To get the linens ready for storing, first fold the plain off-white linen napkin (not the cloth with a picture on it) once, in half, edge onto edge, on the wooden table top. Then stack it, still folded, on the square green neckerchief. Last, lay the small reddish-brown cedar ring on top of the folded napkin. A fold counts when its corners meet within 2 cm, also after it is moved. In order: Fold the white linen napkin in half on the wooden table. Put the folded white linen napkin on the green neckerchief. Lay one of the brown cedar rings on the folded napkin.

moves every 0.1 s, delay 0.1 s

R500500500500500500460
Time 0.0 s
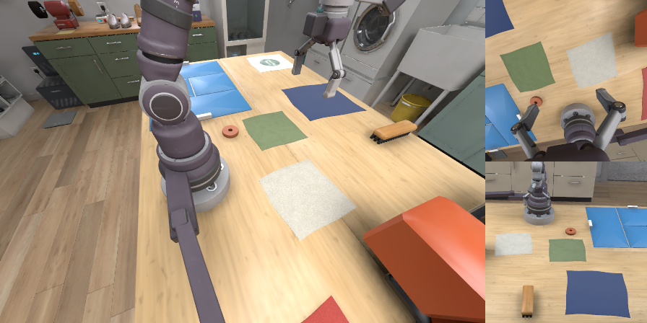C550 R533538330500600500535500406092e487488315

R502502498500503500500
R504506495500509500500
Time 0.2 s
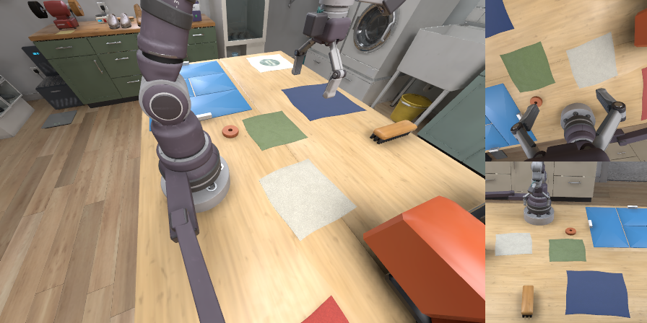C550 R533538330500600500535500406092e487488315

R509512491500518500500
R514518486500528500500
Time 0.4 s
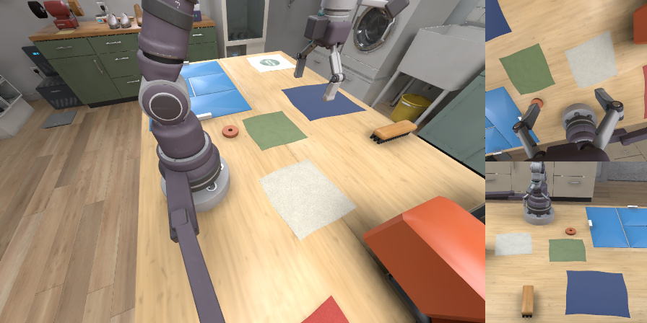C550 R534539329500600500528500404086e488488315

R518523483500535500500
R519526482500537500500
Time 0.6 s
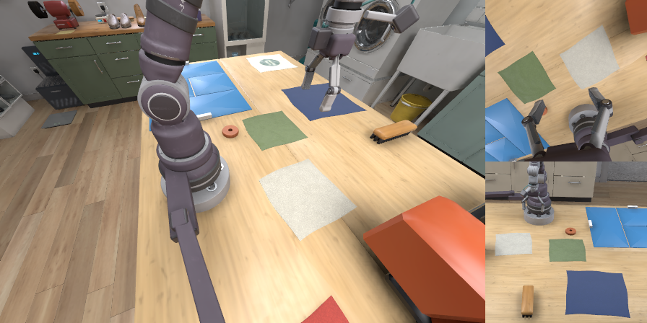C550 R536542326500600500510500400070e490489315

R519527481500538500500
R519528481499538500500
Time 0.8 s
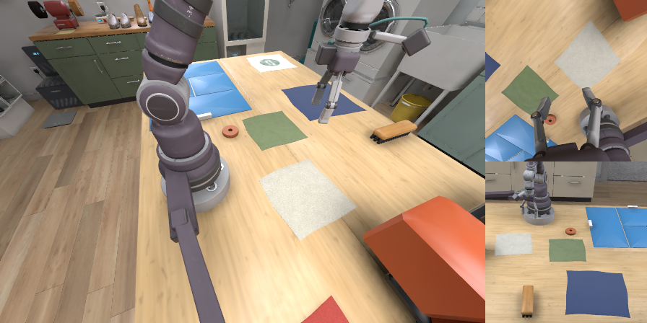C550 R540547323500600500486500401052e493491314

R520529481499538500500
R520531481499538500500
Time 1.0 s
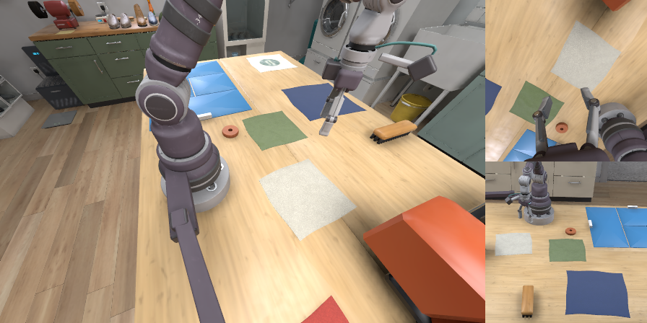C550 R544553319499600500462500407052e497493313

R519535481500538499500
R519540481500538499500
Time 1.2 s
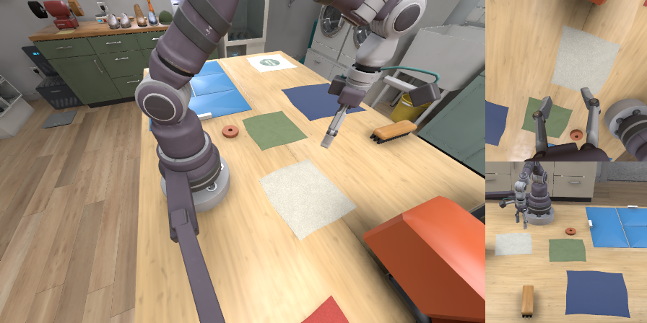C550 R547559316499600500441499419052e501497312

R518546483500535499500
R515552485499529500500
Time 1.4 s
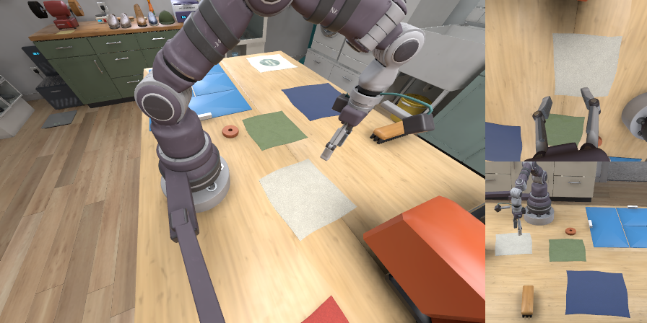C550 R551566312499600500423499436052e505501310

R510548490499520500500
R505537495500511499500
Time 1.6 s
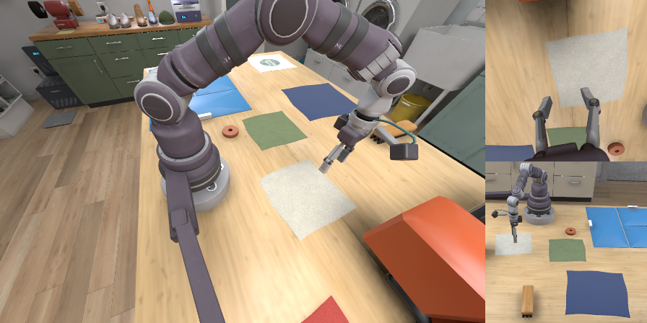C550 R553576310499600500413499451052e510507308

R502522498500504499500
hold
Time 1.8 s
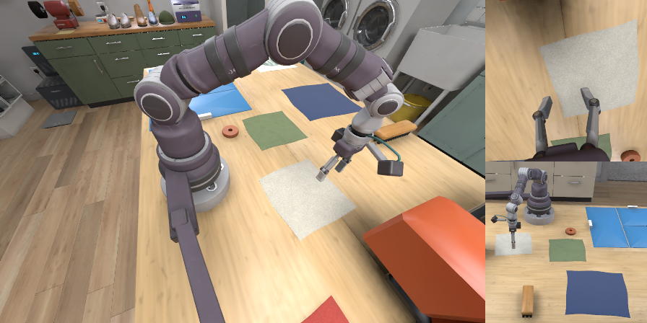C550 R554582309499600500410499456052e513511308

hold
hold
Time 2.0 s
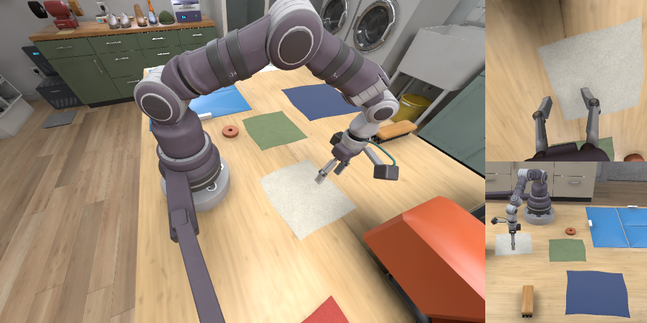C550 R554584309499600500410499456052e513513307

R501509502
R502518503500499500500
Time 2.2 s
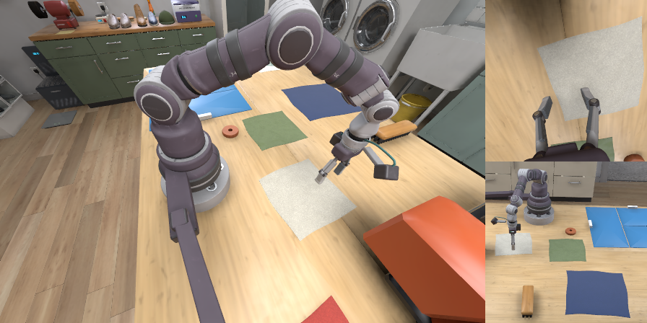C550 R554584309499600500410499456052e513513307

R501521502
R501518501
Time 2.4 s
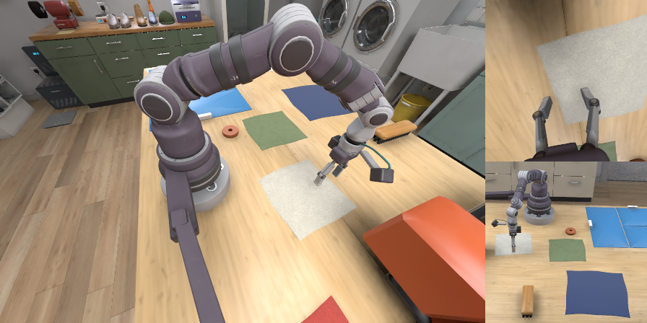C550 R554588309499600500410499456052e514515308

R501514501
R500511501
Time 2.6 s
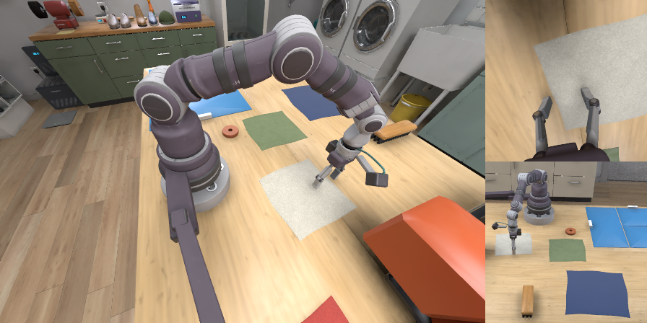C550 R555591309499600500410499455052e515517308

R500507500
hold
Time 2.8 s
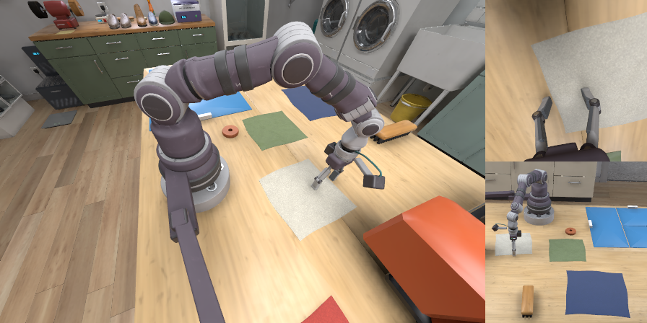C550 R555592310499600499410499455052e515519308

hold
hold
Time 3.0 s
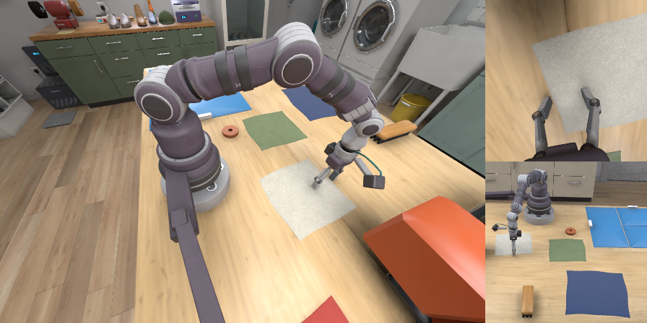C550 R555592310499600499411499455052e515519308

R496502498
R492500496500500500460
R489500495500500500460
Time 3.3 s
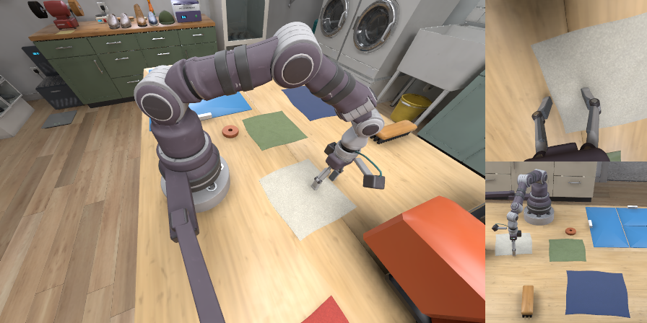C550 R554592310499600499411499455052e515518308

R489499494500500500490
R489499495500500500490
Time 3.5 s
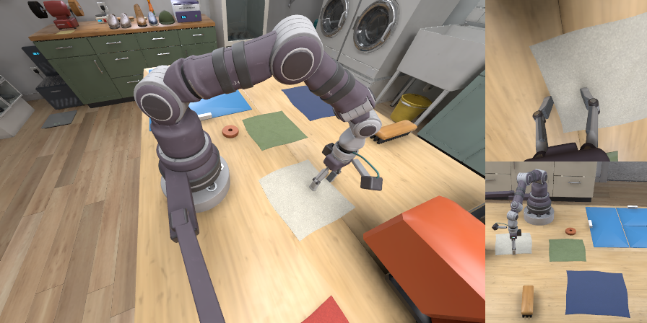C550 R553592309499600499411499455047e515517307

R491500495500500500490
R494499497500500500490
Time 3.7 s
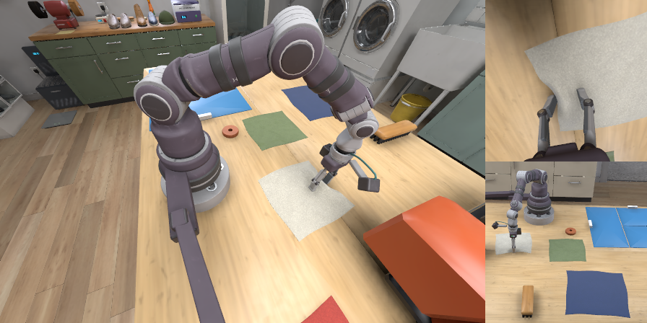C550 R551592308499600500411499455041e514515306

R497498499500500501490
R499497500500500500490
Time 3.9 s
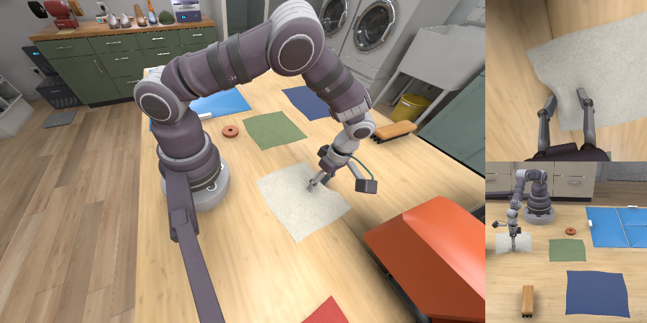C550 R549592307499600500411499455035e513514305

R500497500500500499490
R498494498503500493470
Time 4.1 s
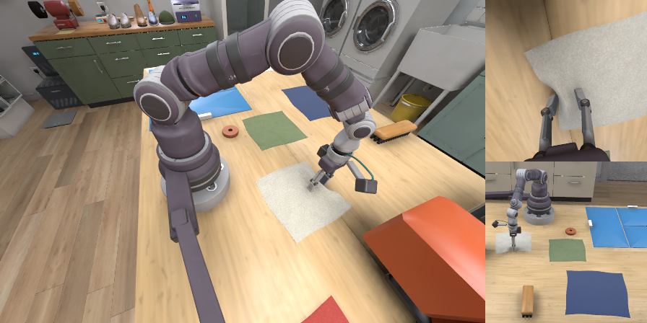C550 R549591307499600500411499455029e513513305

R496490497507500487500
R493485496509500483500
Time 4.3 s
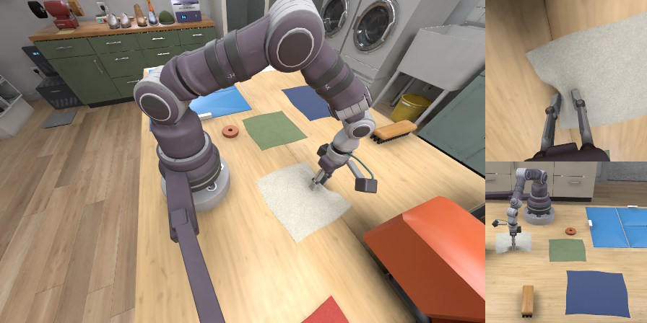C550 R549590307502600500411502455016e512512304

R492483497509500482500
R494487498506500488500
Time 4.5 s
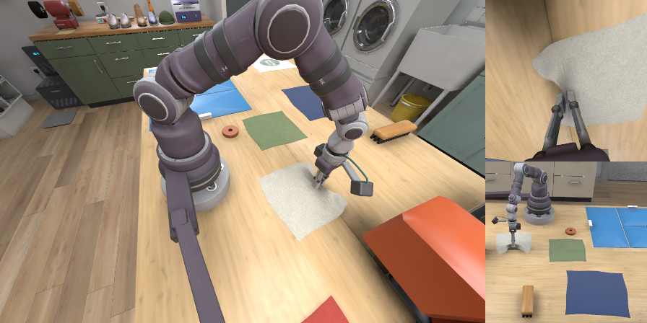C550 R548588306512599506411514456002e509507301

R497493499503500494500
hold
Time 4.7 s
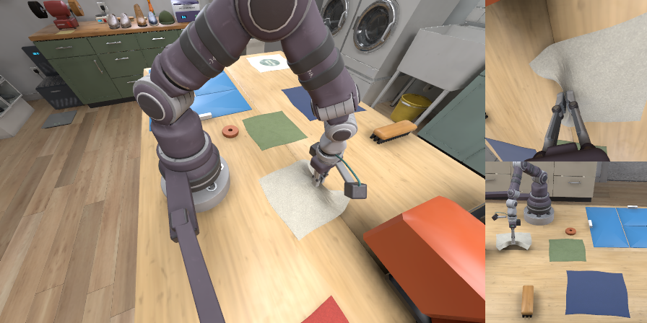C550 R546585305522597511413524457002e505503298

hold
hold
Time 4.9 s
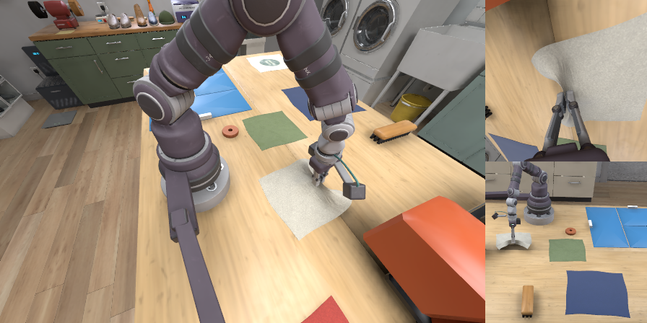C550 R546584305523597511414526457002e505502298

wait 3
R493495496504500493500
R487489492507500486500
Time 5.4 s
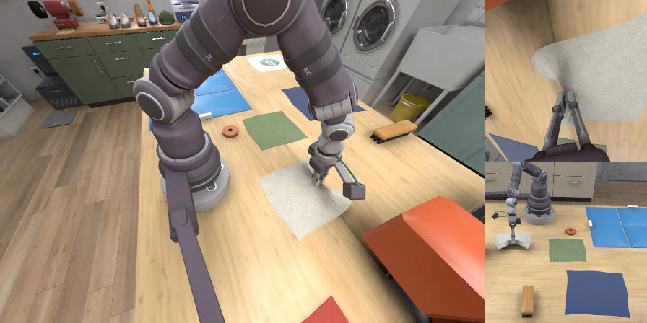C550 R546584305524596512414526457002e505502298

R481488488509500482500
R480491487510500481500
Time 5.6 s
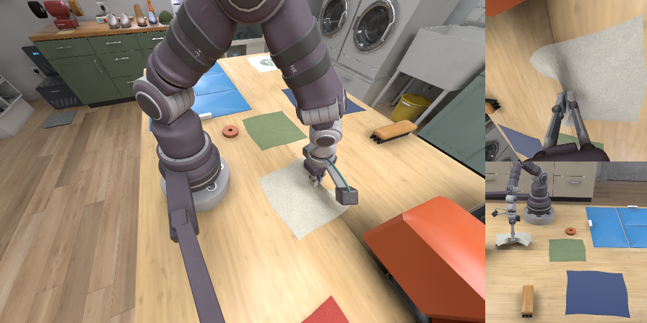C550 R543582304533593517417537458002e502500296

R478497487510500481500e485500477
R478502487510500481500e490510473
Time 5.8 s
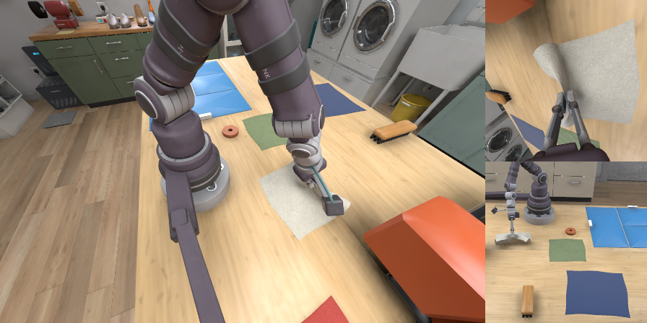C550 R539581301544587523423550461002e497498292

R478507487510500481500e496521468
R480510487509501482500e502531467
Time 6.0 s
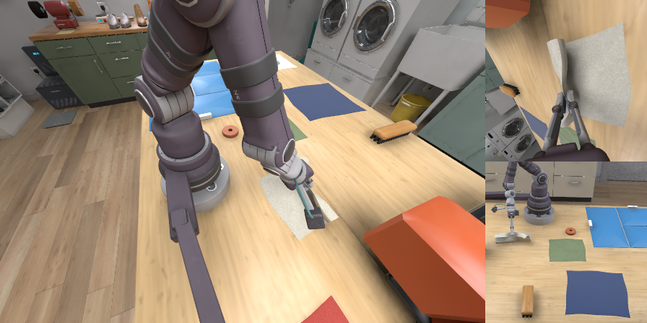C550 R535581299554579528429561464002e495499287

R482512488507501485500e506536472
R485513490505500488500e508537479
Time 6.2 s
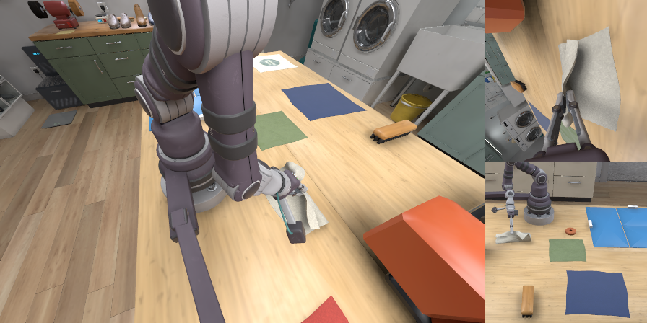C550 R531583296563571532436570469002e495504281

R489512493e507530486
R492510496501500496523e505520493
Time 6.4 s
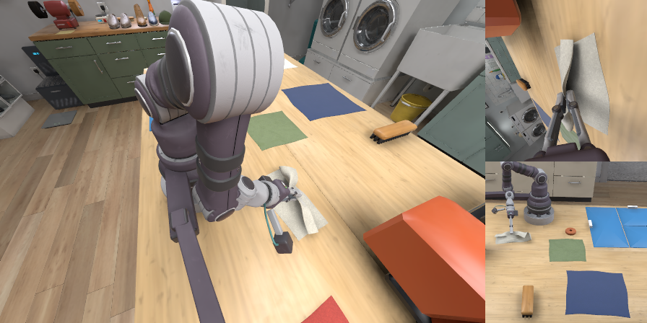C550 R529586295567566534441575471002e497511277

R495505498e503510498
R496500499500500500538e503502502
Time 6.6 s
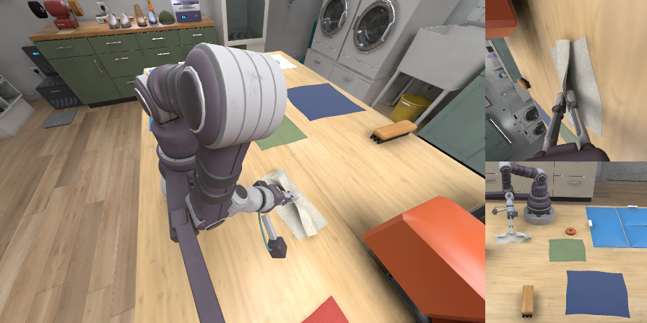C550 R527588294569564534442577471003e498515275

R498498499498500504500e506493509
R499498500497500508500e509486516
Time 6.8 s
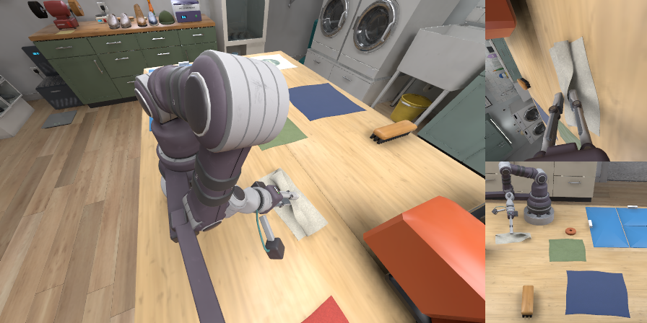C550 R527587294568565534442576471015e498516275

R500499500494500513500e512478526
R500499500492500517500
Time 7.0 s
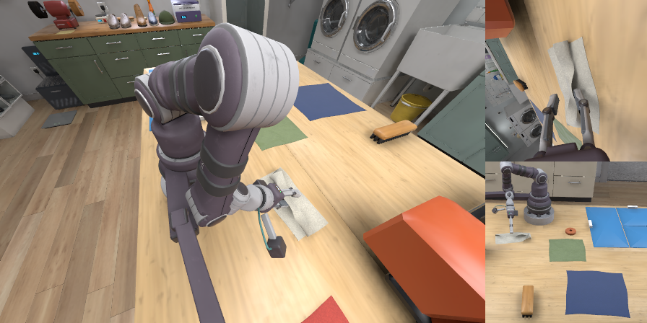C550 R526587294564569532438572469032e500514278

R499500500490500519500
R499500499491500518500
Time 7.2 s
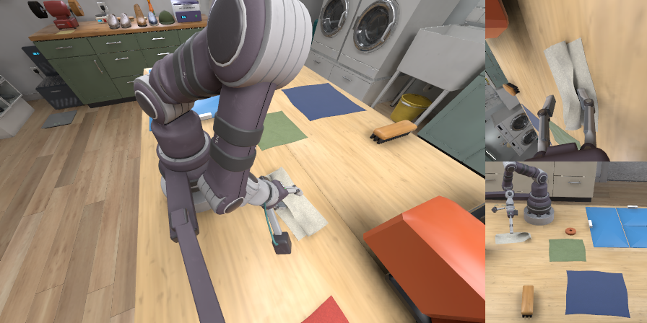C550 R526587294556578528430563465040e502509283

R499500499494500512500
hold
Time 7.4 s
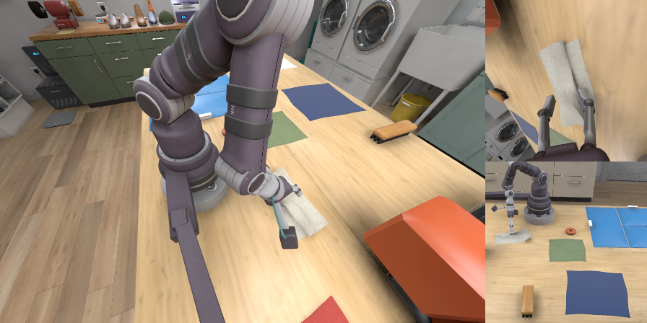C550 R526587294547585524424553462040e503504290

hold
hold
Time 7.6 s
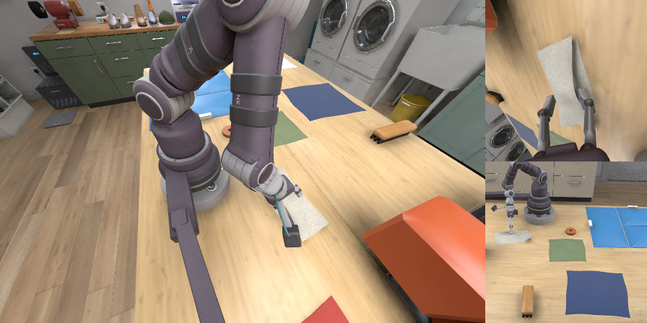C550 R526587293545586523422550462040e503503293

hold
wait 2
R500502500496500507500
